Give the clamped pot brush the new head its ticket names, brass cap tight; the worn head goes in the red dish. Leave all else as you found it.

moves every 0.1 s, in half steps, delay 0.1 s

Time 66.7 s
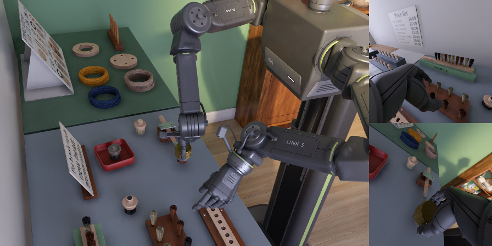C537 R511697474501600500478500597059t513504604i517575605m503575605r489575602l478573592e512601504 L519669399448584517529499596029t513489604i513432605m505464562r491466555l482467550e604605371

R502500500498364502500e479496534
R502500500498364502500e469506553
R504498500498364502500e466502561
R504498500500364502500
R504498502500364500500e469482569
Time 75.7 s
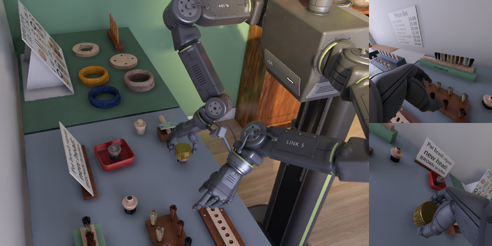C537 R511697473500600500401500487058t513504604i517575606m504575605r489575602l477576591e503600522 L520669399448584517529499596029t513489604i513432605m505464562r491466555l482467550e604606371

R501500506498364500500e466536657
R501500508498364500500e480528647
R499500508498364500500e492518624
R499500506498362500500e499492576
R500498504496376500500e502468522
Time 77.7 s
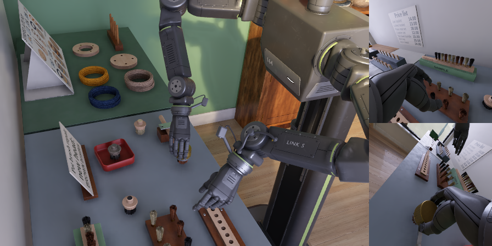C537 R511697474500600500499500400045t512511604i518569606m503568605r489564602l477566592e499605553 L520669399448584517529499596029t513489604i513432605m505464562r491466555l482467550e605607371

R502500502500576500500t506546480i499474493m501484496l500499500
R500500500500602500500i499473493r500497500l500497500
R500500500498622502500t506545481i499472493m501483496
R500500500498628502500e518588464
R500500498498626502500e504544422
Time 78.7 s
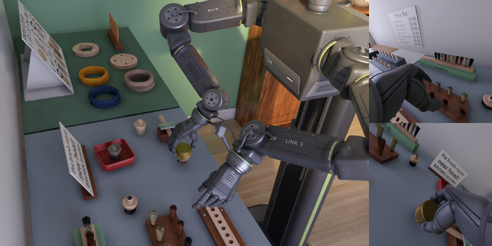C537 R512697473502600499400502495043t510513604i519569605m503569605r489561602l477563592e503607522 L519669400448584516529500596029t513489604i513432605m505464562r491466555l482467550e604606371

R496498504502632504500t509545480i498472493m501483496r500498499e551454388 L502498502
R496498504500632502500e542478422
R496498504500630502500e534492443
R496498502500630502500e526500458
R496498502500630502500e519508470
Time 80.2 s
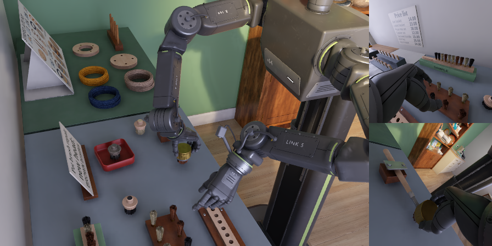C537 R511697473500600500573500568043t513512605i518569605m503568605r489560602l477563592e506609513 L519669399448584517529499596029t513489604i513432605m505464562r491466555l482467550e604606371

R501498506500502500500
hold
Rt506545480r501496499
R502498504500508500500r501494499
R502498504500532500500
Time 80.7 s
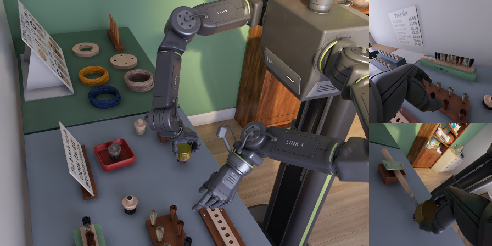C537 R511697473500600500574500567043t513512604i518569605m503568605r490560602l477563592e506609513 L519669399448584517529499596029t513489604i513432605m505464562r491466555l482467550e604606371

R501500506500556500500m502483495r500499500
R501500506500574500500t505546480r500502500
R501500506500580500500
R501500506500582500500r500499500e477516568
R502498504500582500500r500495499e478524578
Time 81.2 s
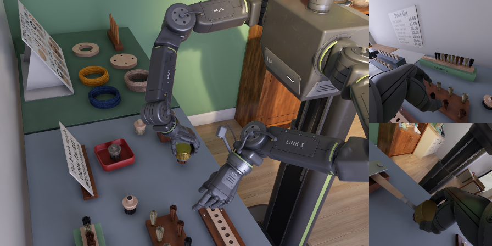C537 R511697474500600500597500525044t512512604i519569605m504568605r490561602l477563592e502610523 L519669399448584517529499596029t513489604i513432605m505464562r491466555l482467550e604606371

R502498504500582500500
R502500504500584500500r500498500
R502500504500584500500t509546480i497472493r501500500
R502500502500584500500
R502500500498584500500t513545480r501497499
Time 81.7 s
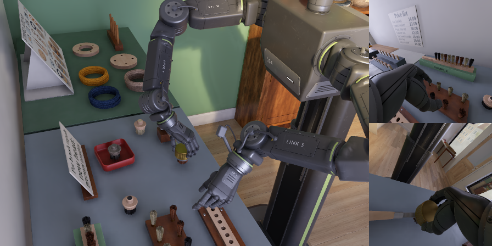C537 R511697474499600500594501466043t506513604i518569605m505569605r490562602l477563592e499610538 L520669400448584517529499596029t513489604i513432605m505464562r491466555l482467550e604606371

R502498500498584500500r500493498
R502498502498584500500t518545480
R502498502498578500500t520545480r500496499
R502498504498562500500t522545480r500500501
R505498507500546500500t523543480r500505501
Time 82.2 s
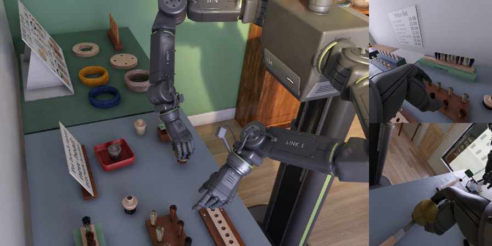C537 R510697473499600499561500421038t502516603i517568605m505565605r490557601l477563592e499605546 L519670399448584517529499596029t513489604i513432605m505464562r491466555l482467550e604606371

R509498511500534500500t514540483i500475494m499488497r500505501
R513498511500530500500t513538484
R513498511500528500500t514535486i500476495m499490498r500496499
R511498509502524500500t517533488
R511498509502516500500t519531489i499477495
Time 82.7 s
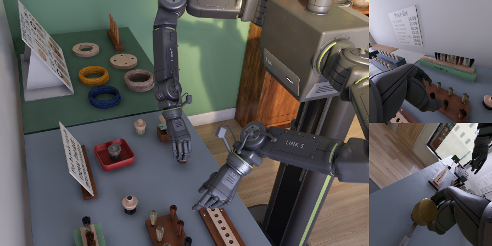C537 R510697473500600499541499409033t497521601i518568605m503565605r490558601l477563592e499600545 L519669399448584517529499596029t513489604i513432605m505464562r491466555l482467550e605606371

Rt520529490i499478495r500503501
Rt521527491i498479495m501491497
Rt521527492r500504501
R511496509t522526493r500501500
R504498504500500500500t522526492i498480496r500498500
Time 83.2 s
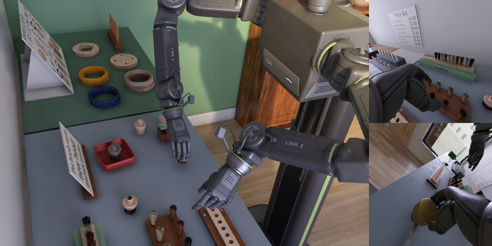C537 R510698473500600499538499408033t497521601i519568605m503564605r490561602l477563592e499599545 L519670399448584517529499596029t513489604i513432605m505464562r491466555l482467550e605606371

R504498504
Rt523527491m500492498
Ri497480496r500502500
hold
Rt512514498i498489499m500497500r500501500
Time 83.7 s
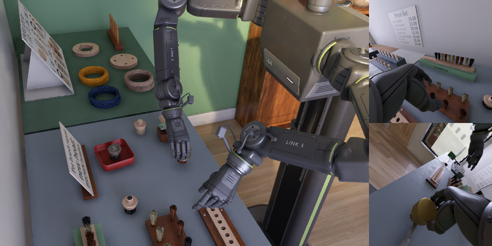C537 R509698473500600499538499407031t500521602i517567605m503562604r490561602l477563592e499600545 L519670399448584517529499596029t513489604i513432605m505464562r491466555l482467550e605606371

Rt499500500i501500500m500501500r500498500
Rt498499500i502502500m500503500r500499500l500501500
R511498507t499498500i502502500m501503500r500501500l500502500
Rt501498500i502501500m501503500r500503500l500503500
Rt502498500i501502500m501502500r500504500l500504500
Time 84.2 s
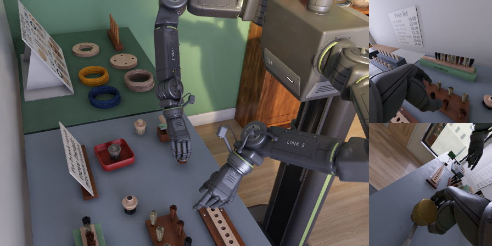C537 R510697473500600499537499407038t496517602i519570605m503566605r490561602l477565592e499600545 L520669399448584517529499596029t513489604i513432605m505464562r491466555l482467550e605606371

Rt509488501i500508500m500508500r500510500l500508500
Rt512481502i499513500m500516500r500514500l500511499
Rt515475501i499515499m500520500r500517500l500513497
Rt510485501i499510499m500512500r500513500l500510497
Rt505495501i499504500m500503501r500508500l500507497
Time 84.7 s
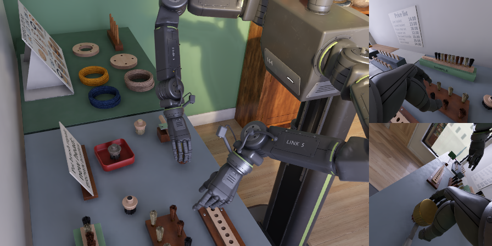C537 R510697473500600499538499407080t511493603i518586605m503586605r490580602l477580589e499600545 L520669399448584517529499596029t513489604i513432605m505464562r491466555l482467550e604606371

Ri499499501r500504500
R504498504i500497501m500498500
R509498507i500496500
R511498509502498502500
R511498509t501501500
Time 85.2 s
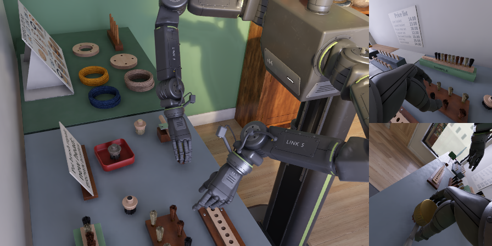C537 R511697474500600499538499408076t512495605i518583605m503583605r489584602l477582589e499599545 L519669399448584517529499596029t513489604i513432605m505464562r491466555l482467550e604606371

hold
R508500505500500500500
R506486505
R506460505
R493434509495500506500
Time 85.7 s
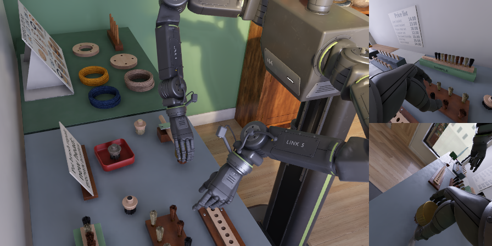C537 R512695475499600500539500408075t513496605i518583605m503583605r489584602l477582589e499596545 L519669399448584517529499596029t513489604i513432605m505464562r491466555l482467550e604606371

R476418520491500513500
R456422534484500525500
R441438546479500532500
R435454552474500538500
R430464555474500540500
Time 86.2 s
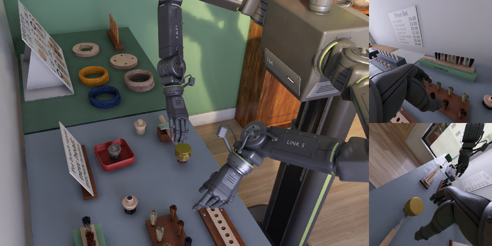C537 R503681481482598488539496408075t513496605i518583605m503584605r489584602l477582589e502585558 L520669399448584517529499596029t513489604i513432605m505464562r491466555l482467550e604606371

R430468553474500540500
R433472550476500540500
R448478541481500532500
R469486525
hold
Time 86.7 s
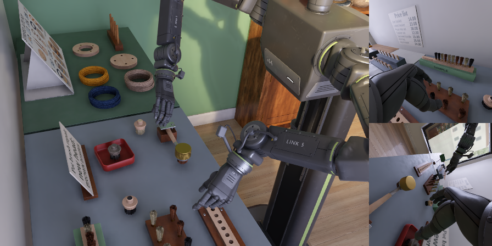C537 R489675490459587473541491409075t513496605i518583605m503584605r489584602l477582589e506588576 L519669400448584517529499596029t513489604i513432605m505464562r491466555l482467550e604606371

hold
hold
hold
hold
hold
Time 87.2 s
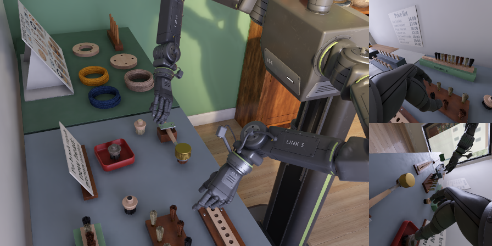C537 R489675490458587473541491409075t513496605i518583605m503584605r490584602l477582589e506588576 L519669399448584517529499596029t513489604i513432605m505464562r491466555l482467550e604606371

hold
hold
hold
hold
hold
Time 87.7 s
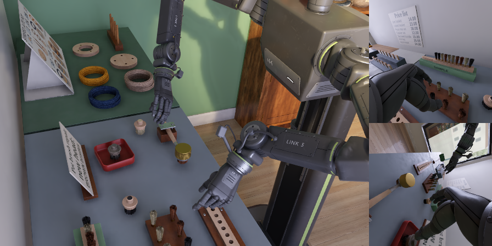C537 R489675490458587473541491409075t513496605i518583605m503584605r490584602l477582589e506588576 L519669399448584517529499596029t513489604i513432605m505464562r491466555l482467550e604606371

hold
hold
hold
hold
hold
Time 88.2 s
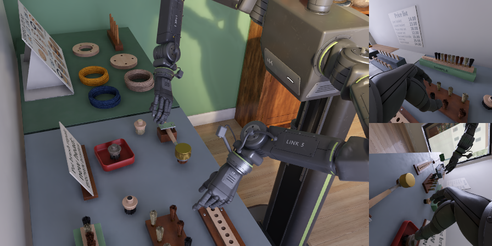C537 R489675490458587473541491409075t513496605i518583605m503584605r490584602l477582589e506588576 L519669399448584517529499596029t513489604i513432605m505464562r491466555l482467550e604606371

done
